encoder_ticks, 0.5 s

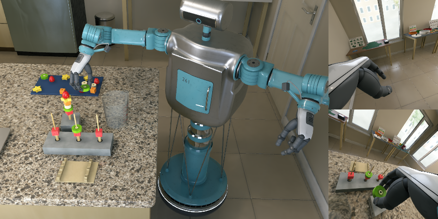R joints 96 61 -62 103 75 -84 46, 544 -304 225, 1 16 -99, 100 -7 0, 32, tips 16 22 124, 22 69 125, 4 69 125. L joints 84 94 -44 104 84 -78 63, 456 509 291, 34 -37 -87, -73 -68 0, 14, tips 15 -27 124, 15 -67 125, 7 -44 74. Torso joints 297. Base. Camera 1266 604 991, -65 -44 -62, -59 81 4
3140,2743,1342,3223,2899,1092,2577,32,16,22,124,22,69,125,4,69,125,3006,3122,1551,3230,3002,1160,2762,14,15,-27,124,15,-67,125,7,-44,74,297,0,0,2048

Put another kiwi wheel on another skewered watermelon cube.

3155,2513,1317,3079,2838,1103,2568,17,16,28,123,21,65,124,4,66,124,3006,3122,1551,3230,3003,1161,2762,14,15,-27,124,16,-66,125,6,-44,74,298,0,0,2048
